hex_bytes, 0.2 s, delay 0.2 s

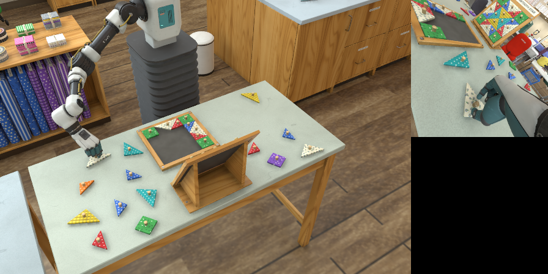R -517 1152 1153, 0 100 0, 88 0 -47, 13, tips 15 27 124, 15 65 126, 7 44 74, -10 40 66, -21 39 60. Base. Camera 1182, -2 68 74, 100 2 0

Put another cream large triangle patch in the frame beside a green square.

800800800800800800FA080181F8008087D2801800800800800800800800800800800800800
